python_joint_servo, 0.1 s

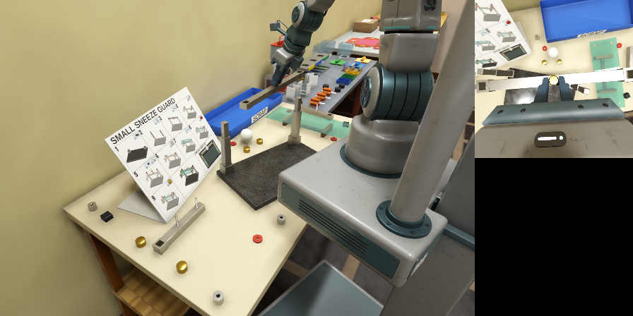R joints 48 13 34 134 10 12 -36, 477 -81 294, 41 5 -91, 20 -98 3, 20. Torso joints 606. Base. Camera -186 611 630, 65 -51 -56, -63 -78 -2
arm.servo_j([0.831, 0.221, 0.600, 2.347, 0.173, 0.217, -0.634])
arm.gripper.move(0.020)
torso.move(0.606)
base.move(0.000, 0.000, 0.000)

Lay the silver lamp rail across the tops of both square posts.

arm.servo_j([0.644, 0.182, 0.482, 2.410, 0.157, 0.126, -0.436])
arm.gripper.move(0.000)
